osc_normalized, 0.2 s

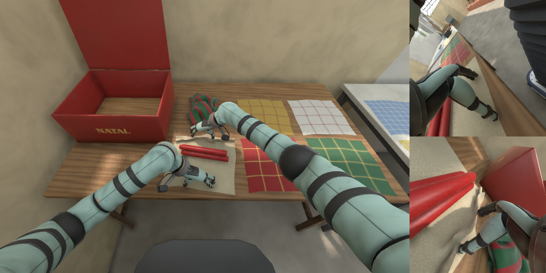R 596 9 811, 18 -1 -98, 16 99 2, 81, tips 14 -6 104, 18 89 104, 3 90 105. L 364 23 811, 0 -2 -100, 0 100 -2, 81, tips 12 11 103, 18 -88 105, 3 -90 105. Base. Head 0 46. Camera 120 1 1397, 63 0 -78, 0 -100 0

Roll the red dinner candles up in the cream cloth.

[0.031, -0.004, 0.001, 0.009, -0.040, -0.027, -1.00, 0.000, 0.000, 0.000, 0.000, 0.000, 0.000, 0.000, 0.000, 0.000, 0.000, 0.000, 0.000, 0.000, 0.000, 0.000, -1.00, 0.000, 0.000, 0.000, 0.000, 0.000, 0.000, 0.000, 0.000, 0.000, 0.000, 0.000, 0.000, 0.000, 0.000]
